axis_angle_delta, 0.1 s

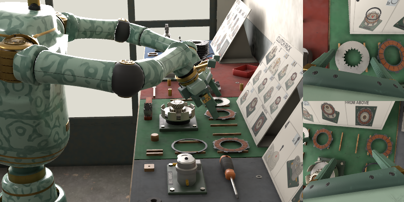R 609 -27 946, 45 19 -87, 36 -93 -1, 110. L 674 293 870, 52 -13 -84, -25 -97 0, 110. Base. Camera 470 -1547 1499, -2 95 -33, 100 1 -3

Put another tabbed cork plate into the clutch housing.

right position: 3.4 -4.4 -1.0; rotation: -0.08 0.16 -0.98 9.4
left position: 0.0 0.0 0.0
base: 0.0 0.0 0.0
